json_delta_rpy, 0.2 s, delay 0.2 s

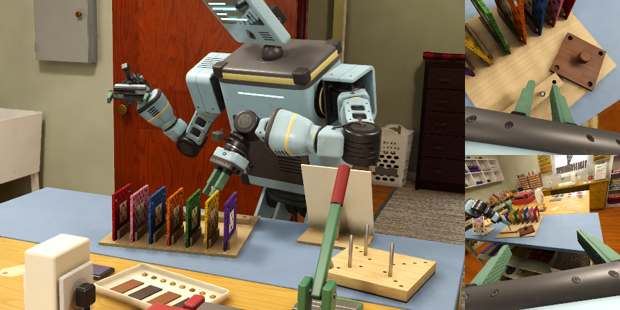R 257 -479 260, 77 61 -17, 63 -78 1, 110. L 503 85 86, 52 -22 -83, -40 -92 -1, 26. Base. Camera 1864 1159 548, -79 -58 -20, -60 80 2

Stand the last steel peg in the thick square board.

{}
